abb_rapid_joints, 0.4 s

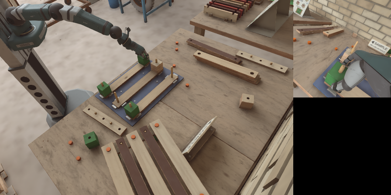R joints 23 78 38 23 29, 816 -289 927, 22 22 -95, 70 -72 -1, 42, tips 14 7 124, 15 85 126, 6 44 66. Torso joints 729. Base. Camera 782 -1310 1738, 0 63 -77, 98 -15 -12
MoveAbsJ [23.0,78.3,38.0,23.3,29.2], vmax, fine, tool0;
g_MoveTo 42.5;
Set_thumb [14.4,7.3,124.5];
Set_index [15.0,85.5,125.5];
Set_middle [6.4,44.0,65.5];
Set_torso [728.6];
Set_base [0.0,0.0,0.0];

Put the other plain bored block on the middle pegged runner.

MoveAbsJ [23.1,76.3,39.7,23.5,29.1], vmax, fine, tool0;
g_MoveTo 43.5;
Set_thumb [15.4,6.0,124.5];
Set_index [15.0,87.1,125.5];
Set_middle [6.4,43.7,73.6];
